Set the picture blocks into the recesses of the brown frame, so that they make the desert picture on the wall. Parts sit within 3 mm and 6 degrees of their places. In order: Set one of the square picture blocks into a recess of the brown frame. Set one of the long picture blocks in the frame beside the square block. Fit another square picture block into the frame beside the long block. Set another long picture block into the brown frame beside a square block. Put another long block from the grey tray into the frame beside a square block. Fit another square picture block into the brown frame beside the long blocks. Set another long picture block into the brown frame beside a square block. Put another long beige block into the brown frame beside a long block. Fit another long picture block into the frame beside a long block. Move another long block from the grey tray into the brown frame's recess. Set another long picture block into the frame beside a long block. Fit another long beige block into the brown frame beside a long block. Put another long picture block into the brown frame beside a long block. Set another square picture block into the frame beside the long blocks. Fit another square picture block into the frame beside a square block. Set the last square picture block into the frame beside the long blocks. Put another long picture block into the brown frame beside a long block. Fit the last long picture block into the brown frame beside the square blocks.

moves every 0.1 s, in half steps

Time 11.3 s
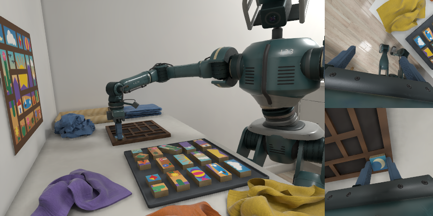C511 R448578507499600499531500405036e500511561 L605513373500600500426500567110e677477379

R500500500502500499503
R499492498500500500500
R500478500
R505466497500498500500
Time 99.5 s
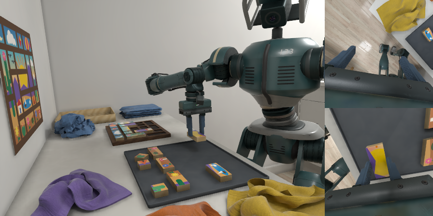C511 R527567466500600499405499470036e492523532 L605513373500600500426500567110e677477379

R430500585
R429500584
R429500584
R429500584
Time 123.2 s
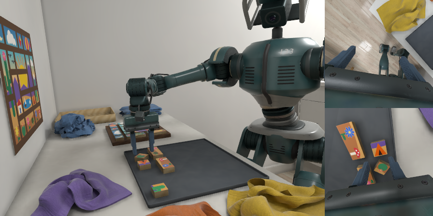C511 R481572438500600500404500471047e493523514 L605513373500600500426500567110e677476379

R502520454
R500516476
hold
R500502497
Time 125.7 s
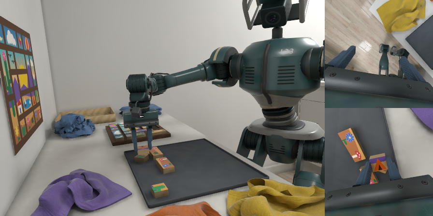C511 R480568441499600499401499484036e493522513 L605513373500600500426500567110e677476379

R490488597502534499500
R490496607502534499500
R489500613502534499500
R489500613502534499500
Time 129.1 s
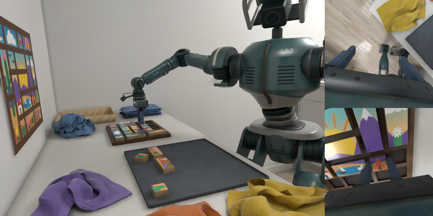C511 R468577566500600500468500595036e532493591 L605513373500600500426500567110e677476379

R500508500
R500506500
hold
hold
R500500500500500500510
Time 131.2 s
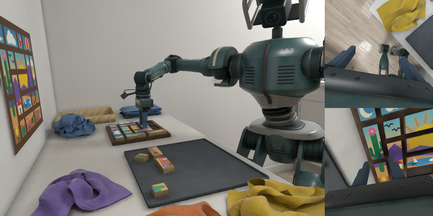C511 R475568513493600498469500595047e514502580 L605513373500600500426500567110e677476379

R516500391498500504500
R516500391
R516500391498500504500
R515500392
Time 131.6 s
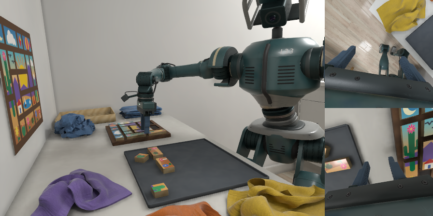C511 R478568493492600497469500595047e502513565 L605513373500600500426500567110e677476379

R516500391498502504500
R516500391499502506500e463532402
R516500394
R515500392498500504500
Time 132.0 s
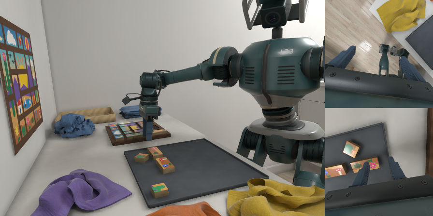C511 R482568467488599496470500595047e494520543 L605513373500600500426500567110e677477379

R517502393498500504500
R517502393498500504500
R516500391498500504500
R516500391498500504500
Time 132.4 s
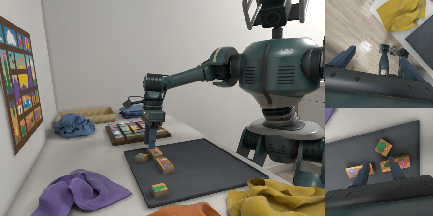C511 R486569444486599495470500596047e492525521 L605513373500600500426500567110e677476379

R516498391498500504500
R515500392498500504500
R515500392499500506500
R516504391499500506500
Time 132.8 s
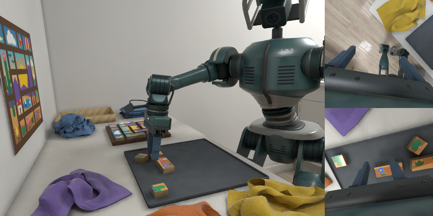C511 R489568420483598495471500596047e497525498 L605513373500600500426500567110e677476379

R516508391498500504500
R514514398496500505500
R512522409
R509522430
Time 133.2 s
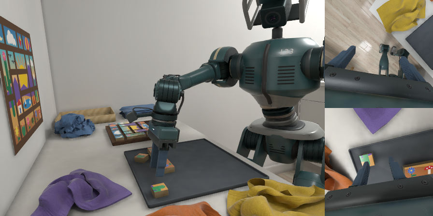C511 R492571401480598495471499596047e508523477 L605513373500600500426500567110e677476379

R507520454
R502516474498500501500
hold
R499502498498500501500
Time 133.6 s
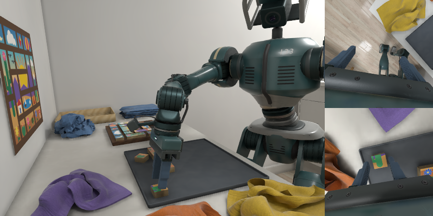C511 R493574392480598494471500596047e514522470 L605513373500600500426500567110e677476379

hold
hold
R498508501
R500516500
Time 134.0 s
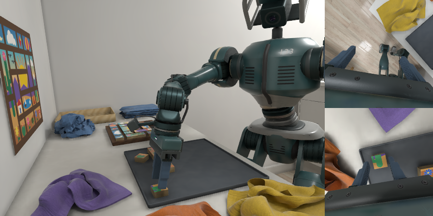C511 R493575392480598493471500596047e514523470 L605513373500600500426500567110e677476379

R500522500
R502522499500500500483
R500516500
hold
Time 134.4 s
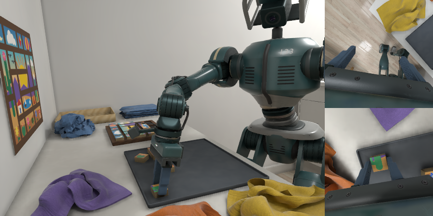C511 R493579392480598494471500596037e515524470 L605513373500600500426500567110e677476379

R500502500
hold
R500502500500500500493
R500502500500500500504
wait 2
R500482500
R500462503
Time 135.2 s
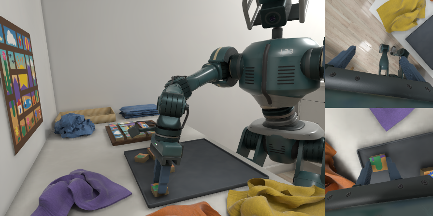C511 R493577392479598494471500596036e515524470 L605513373500600500426500567110e677477379

R498448511
R496450525
R492462547
R487474572
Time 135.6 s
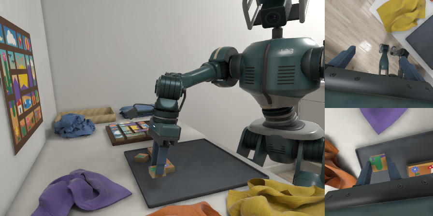C511 R492568400479598493471500596036e508521476 L605513373500600500426500567110e677476379

R484490592
R482498603
R484502609
R485500611
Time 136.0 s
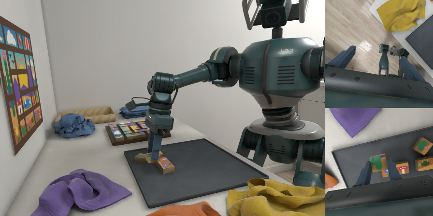C511 R489567421479598493471501596036e497523497 L605513373500600500426500567110e677477379

R483502612
R482502610
R482502610502498499500
R482500610
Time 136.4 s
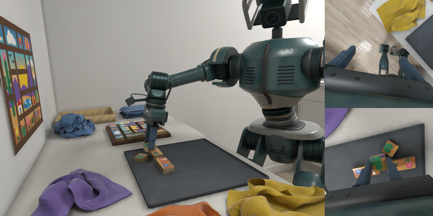C511 R485567442479598493470500595036e492524520 L605513373500600500426500567110e677477379

R482500610
R483502607
R481500609
R483500607
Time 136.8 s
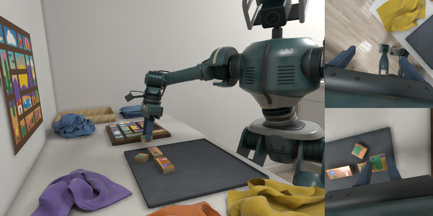C511 R481567468479598493470500595036e494520544 L605513373500600500426500567110e677477379

R482500610
R482500610
R482500610
R483500607
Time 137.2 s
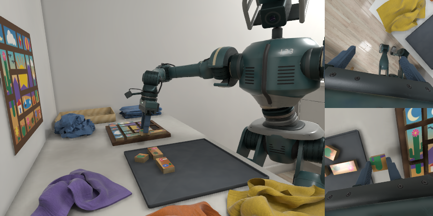C511 R478567489479598493470500595036e503512566 L605513373500600500426500567110e677477379

R483500607
R484500609
R482500610
R481500609e571454555
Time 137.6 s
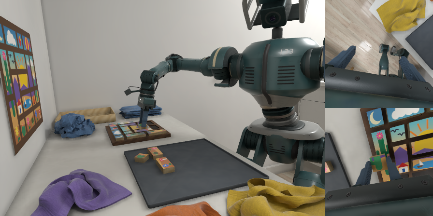C511 R474567512479598493470500595036e517500582 L605513373500600500426500567110e677477379

R483500607e568462545
R481500609e566466539
R482500610
R481500609
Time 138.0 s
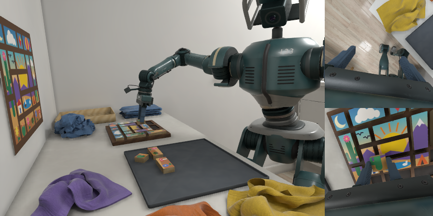C511 R470567538479598493470500595036e532492591 L605513373500600500426500567110e677476379

R483500607502498499500
R482498610
R483498607e541500517
R483502607e532506514
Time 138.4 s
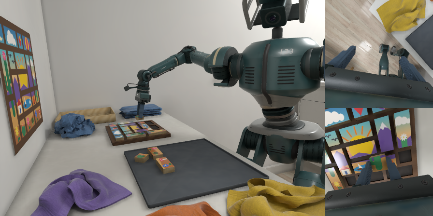C511 R466567561480598494469500595036e541489594 L605513373500600500426500567110e677476379

R483508598
R484516582
R490524559
R495530535
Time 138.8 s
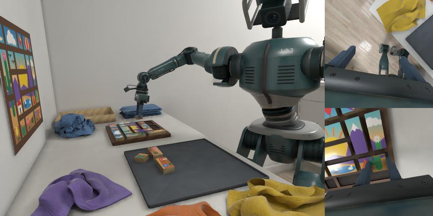C511 R464571577480598494469500595036e544491596 L605513373500600500426500567110e677476379

R499530516
R500524503
R500514500
hold
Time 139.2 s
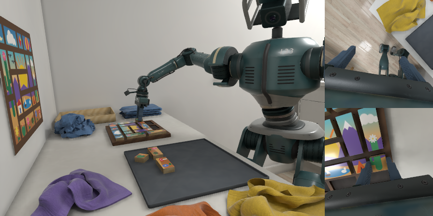C511 R464575578480598494469499595036e542492595 L605513373500600500426500567110e677476379

R500500500498500501500
hold
hold
R500504500
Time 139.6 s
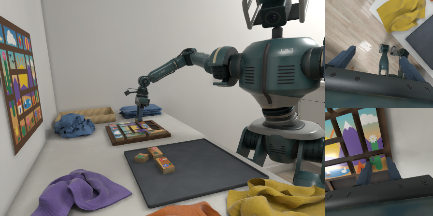C511 R464575578480598493469500595036e542492596 L605513373500600500426500567110e677476379

R500506500
R500510500
R500510500
R500510500
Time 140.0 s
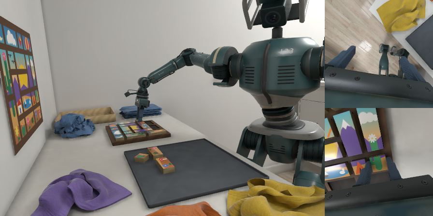C511 R464577578480598493469500595036e542492595 L605513373500600500426500567110e677476379

R500508500
R500506500
hold
hold
R500500500502500499510
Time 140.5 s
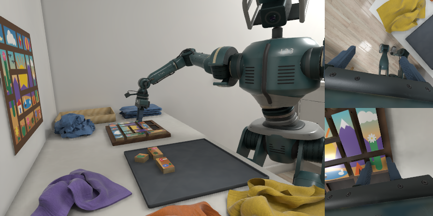C511 R464578578480598493469500595036e541493595 L605513373500600500426500567110e677476379

R500500500502500499503
R500498500500500500500
R500484497
R500468497
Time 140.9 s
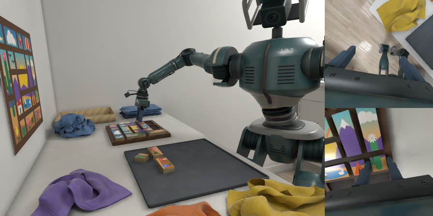C511 R464577578480598494469500595039e542492595 L605513373500600500426500567110e677476379

R500462490500498500500e512496504
R503464476500494500508
R504472451500490497500
R508482428502488496500
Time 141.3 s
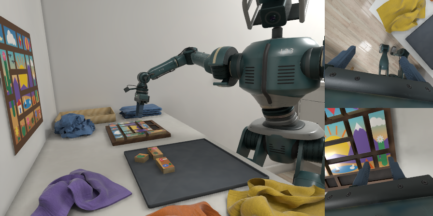C511 R464569572481598493465500594047e543491595 L605513374500600500426500567110e677476379

R509492405502484496500
R511498394501480494500
R514500390501480494500e457516484
R512502389502480496500
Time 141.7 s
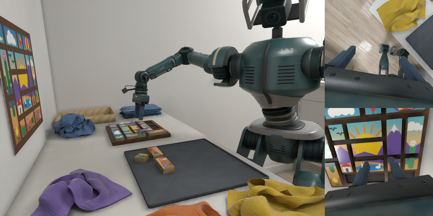C511 R466568551485599493453500588047e536491593 L605513373500600500426500567110e677476379

R514500388502480496500
R514500390502480496500
R512502389502480496500
R511502387502480496500
